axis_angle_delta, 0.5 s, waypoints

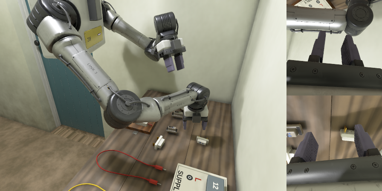R 565 -147 69, 7 10 -99, 100 0 7, 72. L 460 -150 340, 29 -41 -86, 83 56 1, 33. Base. Camera 422 -806 570, -12 87 -48, 99 13 -1

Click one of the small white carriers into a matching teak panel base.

right position: 3.9 -2.6 0.7; rotation: 0.15 0.17 -0.97 20.8
left position: 0.0 0.0 0.0; rotation: -0.46 0.76 0.46 0.1
base: 0.0 0.0 0.0
